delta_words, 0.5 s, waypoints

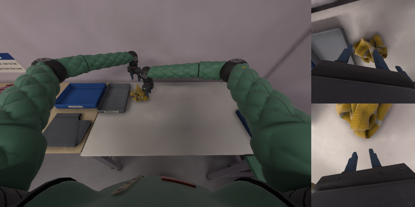R -59 623 648, 1 100 3, 41 -3 91, 35. L -184 587 805, 0 100 0, 91 0 -41, 61. Base. Head 0 49. Camera 732, 0 76 65, 100 0 0

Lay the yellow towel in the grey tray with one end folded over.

R left 32 down 33 away 18 tipaway 2 ccw 13 L right 3 down 28 away 16 ccw 4 B500500500 E500499
